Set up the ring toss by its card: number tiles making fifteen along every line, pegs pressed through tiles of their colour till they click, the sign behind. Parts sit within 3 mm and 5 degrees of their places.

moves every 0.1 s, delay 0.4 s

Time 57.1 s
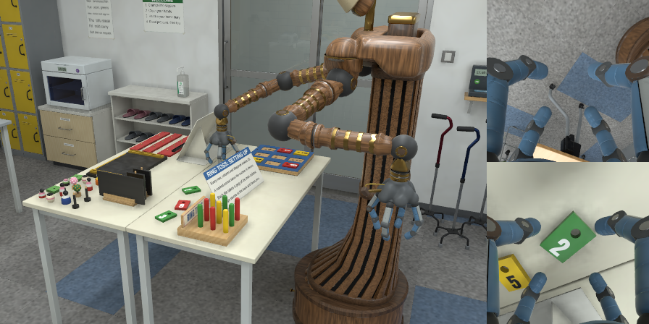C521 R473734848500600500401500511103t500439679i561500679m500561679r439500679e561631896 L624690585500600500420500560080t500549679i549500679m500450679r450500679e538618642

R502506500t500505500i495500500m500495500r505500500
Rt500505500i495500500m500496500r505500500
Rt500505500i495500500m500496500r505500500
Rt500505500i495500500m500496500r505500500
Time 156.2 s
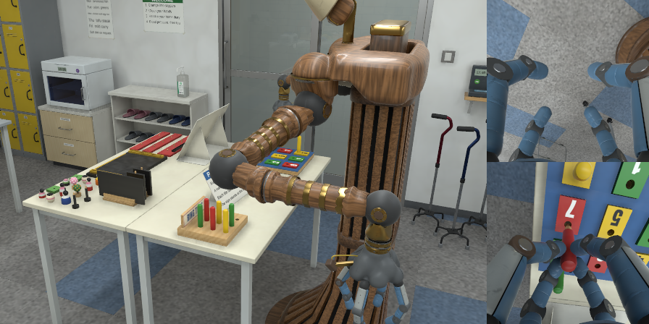C521 R561707913500600500415500447015t500483678i519500678m500517678r484500678e633600847 L579689484500600500420500560080t500549679i549500679m500450679r450500679e492619540

R502508499
R502511500
R501510500
R501508500
R501507500
R501505499
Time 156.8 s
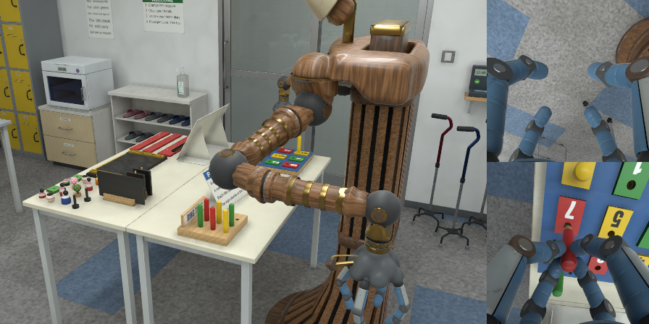C521 R561710913500600500415500447015t500483678i519500678m500517678r484500678e633602847 L579689483500600500420500560080t500549679i549500679m500450679r450500679e492619540

hold
hold
hold
hold
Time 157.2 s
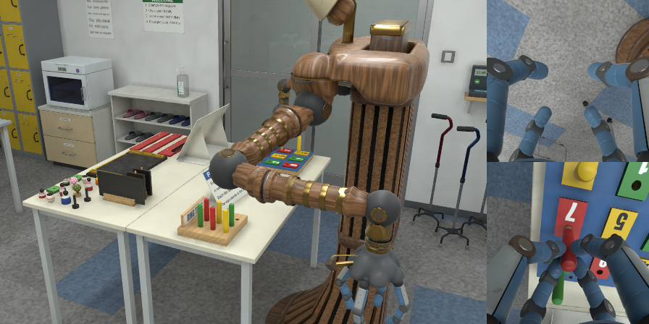C521 R561713913500600500415500447015t500483678i519500678m500517678r484500678e633605847 L579689484500600500420500560080t500549679i549500679m500450679r450500679e492619540

R501499500
hold
R502499500
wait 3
R500503500
R500508500
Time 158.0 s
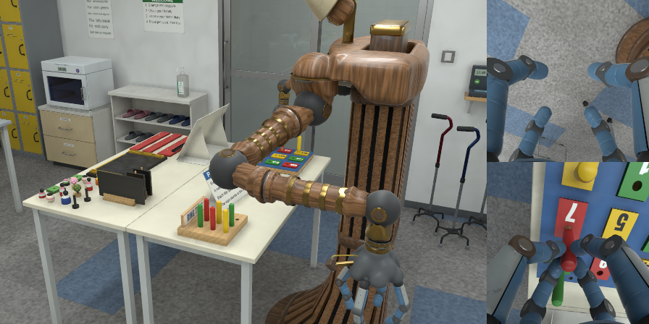C521 R561713913500600500415500447015t500483678i519500678m500517678r484500678e633605847 L579689484500600500420500560080t500549679i549500679m500450679r450500679e492619540

R501511499e497506500
R501513499e495506501
R501513500e496505500
R501514499
R501513499
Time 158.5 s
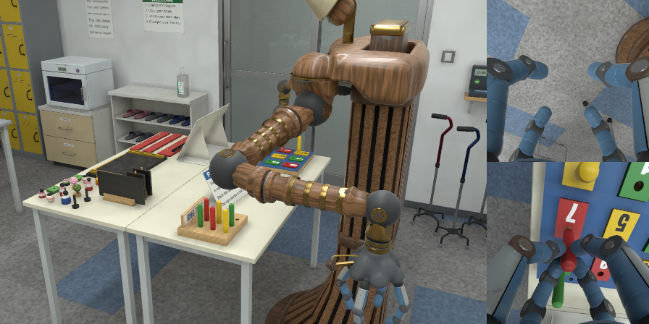C521 R561715913500600500415500447015t500483678i518500678m500517678r484500678e632606847 L579689483500600500420500560080t500549679i549500679m500450679r450500679e492618540

R501509500
R502508499i471500481m500470480r529500480
hold
hold
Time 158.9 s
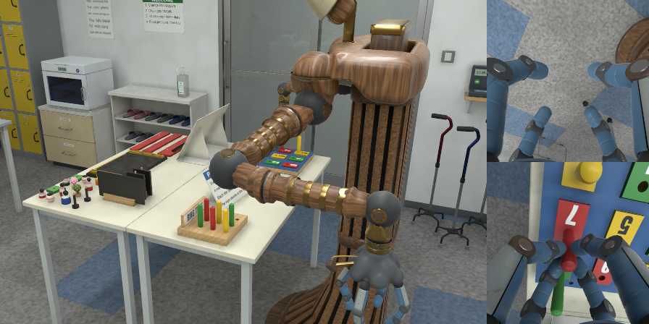C521 R561719913500600500415500447015t500483678i518500677m500518678r484500678e631608847 L579690483500600500420500560080t500549679i549500679m500450679r450500679e492618540

R502503500
R502498500
hold
R501498499
hold
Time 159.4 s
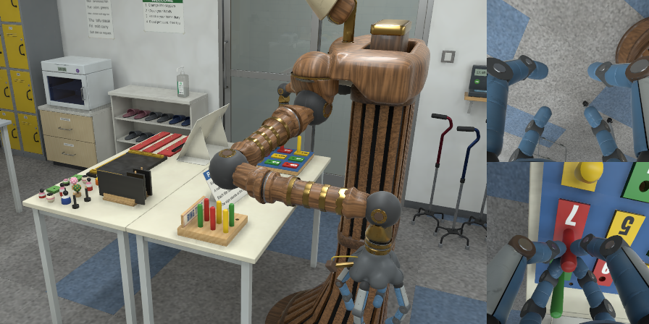C521 R561719913500600501415500447015t500483678i518500677m500518678r484500678e631608847 L579690483500600500420500560080t500549679i549500679m500450679r450500679e492618540

hold
R501499500t500515491i478500487m501476486r523500486
Rt500505497i492500496m500492496r508500496
Rt500499500i501500500m500501500r499500500
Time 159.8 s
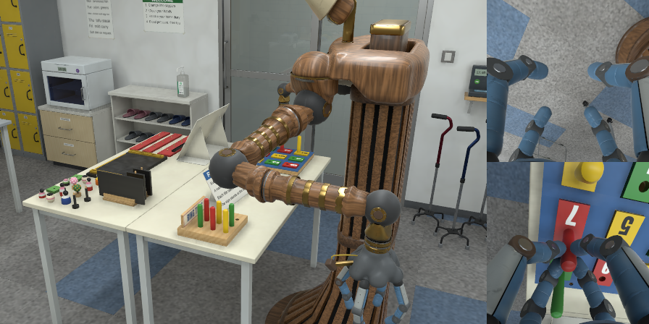C521 R561719913500600500415500447015t500483678i518500678m499518678r484500678e632607847 L579689484500600500420500560080t500549679i549500679m500450679r450500679e492618540

Rt500499500
Rt500499499i501500499m500501499r499500499
R501499499t500498499i502500499m500502499r498500499
R501492499t500494500i505500500m500506500r493500500
R500483498t500488501i512500501m500513500r486500500
R498471493i510500501r488500501e506481500
R495462486m500507501e509473499
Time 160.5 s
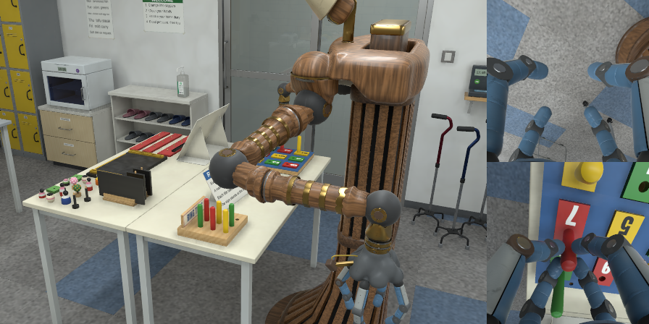C521 R561718913500600500415500447020t500480678i521500678m500520678r481500678e631607847 L579689484500600500420500560080t500549679i549500679m500450679r450500679e492618540

R489459473e510470498
R483462459t500499500e510471497
R479474449e507475497
R476486443e502481498
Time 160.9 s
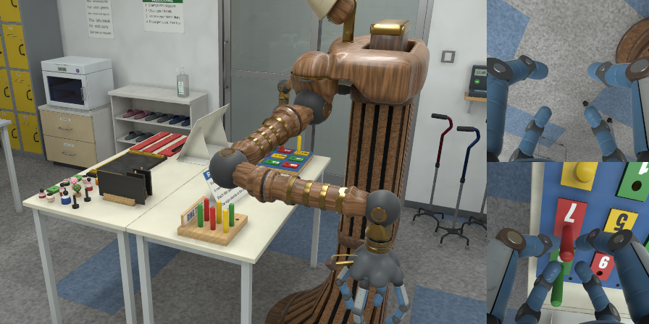C521 R560709911500600501415500447043t500469679i531500678m500532678r469500678e635599847 L579689484500600499420500560080t500549679i549500679m500450679r450500679e492618540

R474494441e496487500
R475498440e493492501
R475500440e489494502
R475500440e485495503
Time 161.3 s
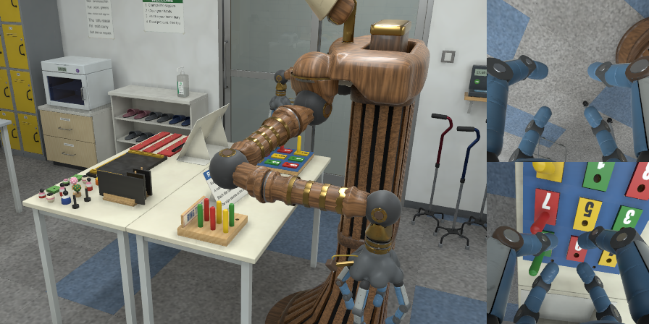C521 R552696892500600501415501447046t500467679i532500679m500533679r467500679e638588845 L579689483500600500420500560080t500549679i549500679m500450679r450500679e492618540

R475500440e480498504
R475500440e478498504
R475500441e475501505
R475500441e471502505
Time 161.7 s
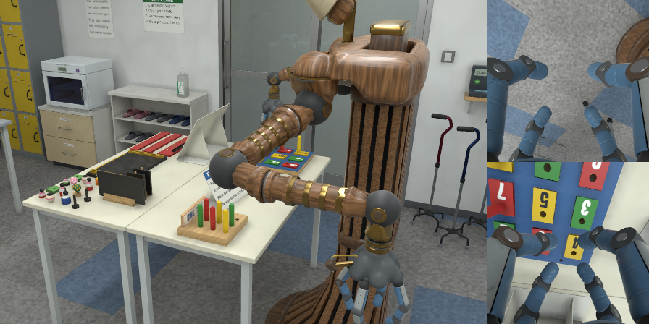C521 R541695866500600501415501447046t500467679i532500679m500533679r467500679e634584846 L579689483500600500420500560080t500549679i549500679m500450679r450500679e492618540

R475500441e465500504
R476500441e462503503
R476499442e459505502
R476500441e456507501
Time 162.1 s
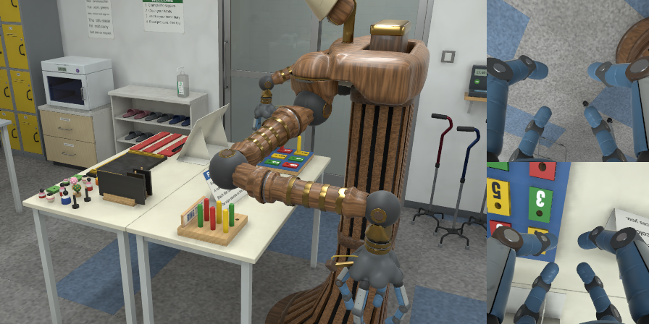C521 R529695840500600501415501447046t500467679i532500679m500533679r467500679e622583848 L579689483500600500420500560080t500549679i549500679m500450679r450500679e492618540

R476500441e453508499
R476499442e450509496
R476499441e445509492
R475500441e443510489
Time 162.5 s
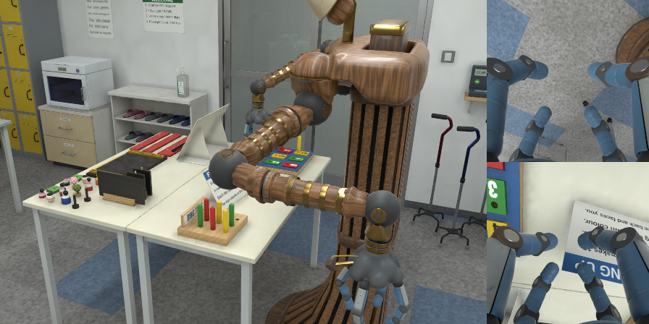C521 R518695814500600501415501447046t500467679i532500679m500533679r467500679e604584849 L579689483500600500420501560080t500549679i549500679m500450679r450500679e492618540

R476500442e444511486
R476500442e445511483
R476499442e442509477
R476499441e443512473
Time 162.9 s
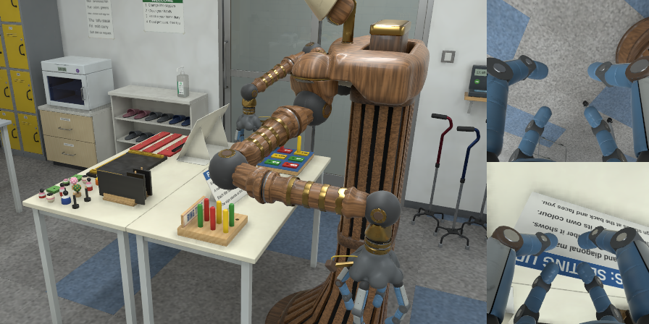C521 R506695788500600501415501447046t500467679i532500679m500533679r467500679e580588846 L579689483500600500420501560080t500549679i549500679m500450679r450500679e492618540

R476499442e444511468
R476500442e446510465
R475498442e448509461
R477500442e452511460
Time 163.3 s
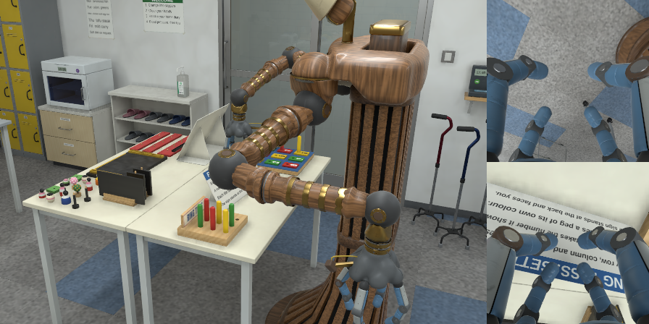C521 R494695762500600501415501447046t500467679i532500679m500533679r467500679e554592836 L579689483500600500420501560080t500549679i549500679m500450679r450500679e492618540

R477501442e455510457
R476501442e458508454
R476507441e461514451
R476511443e464514448
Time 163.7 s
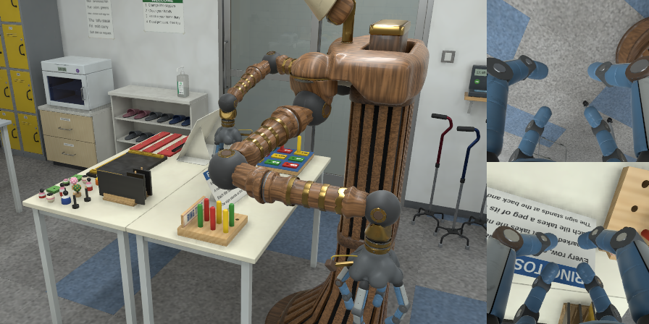C521 R483695736501600501415501447046t500467679i532500679m500533679r467500679e531597820 L579690483500600500420500560080t500549679i549500679m500450679r450500679e493618540

R479517449e471517452
R483519457e478517458
R488514470e486512470
R493509483e492508481
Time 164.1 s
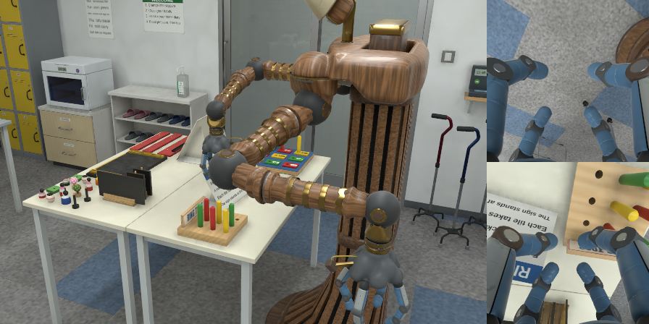C521 R471697709501600501415501447046t500467679i532500679m500533679r467500679e513601797 L579689483500600500420500560080t500549679i549500679m500450679r450500679e493618540

R497504493
hold
hold
hold
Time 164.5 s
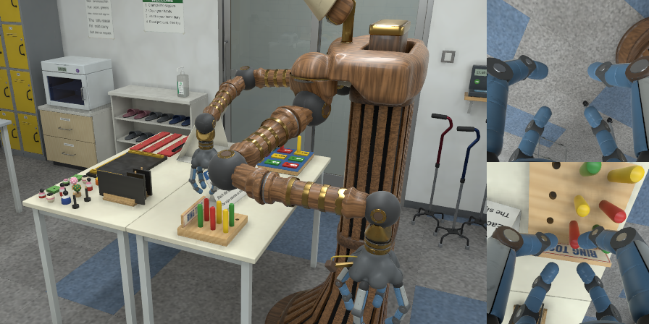C521 R464704692501600501415501447046t500467679i532500679m500533679r467500679e506607783 L579690483500600500420500560080t500549679i549500679m500450679r450500679e493618540

hold
hold
R502499501
R502499502
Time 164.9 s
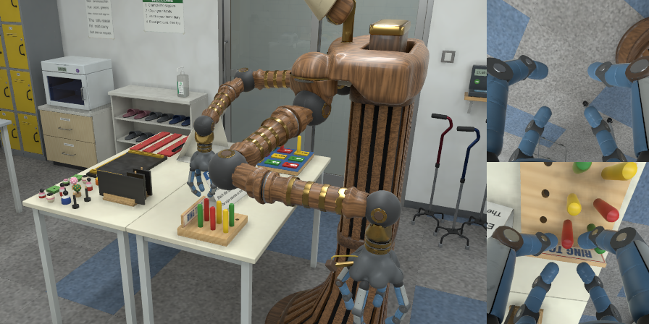C521 R463705691500600500415500447046t500467679i532500679m500533679r467500679e505607783 L579690483500600500420500560080t500549679i549500679m500450679r450500679e493618540

hold
hold
hold
R501512500t500504500i496500500m500494499r504500500
R501524500
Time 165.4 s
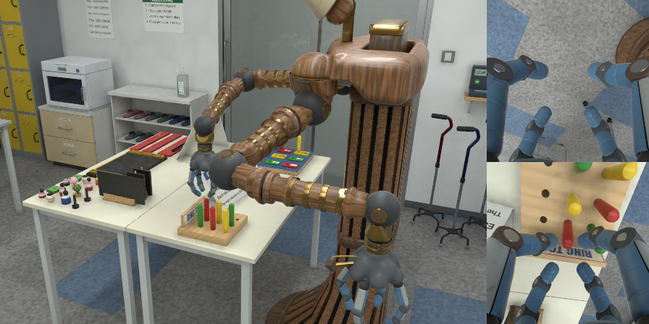C521 R463705692500600500415500447046t500467679i532500679m500533679r467500679e506607783 L579690483500600500420500560080t500549679i549500679m500450679r450500679e493618540

R502528500t500504500i496500500m500495500r505500500e499516493
R501524501t500504500i495500500m500496500r505500500e500514495
R502517501t500504500m500496500r505500500e500511496
R502508501t500504500i495500500m500495500r505500500e500505498
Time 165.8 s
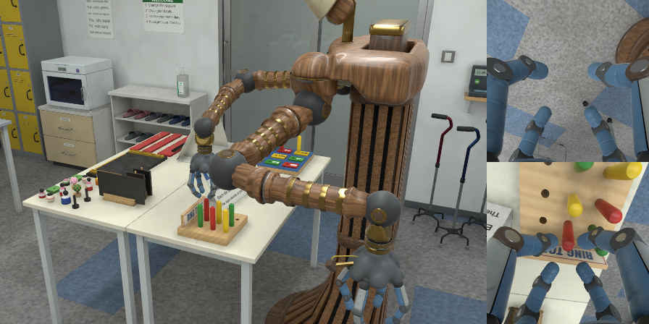C521 R463710691500600500415500447039t500470679i530500679m500529679r470500679e506611782 L579690483500600500420500560080t500549679i549500679m500450679r450500679e493618540

R501503501t500504500i495500500m500495500r505500500e499502497
Rt500504500i495500500m500495500r505500500
Rt500504500i495500500m500495500r505500500
Rt500504500i495500500m500495500r505500500
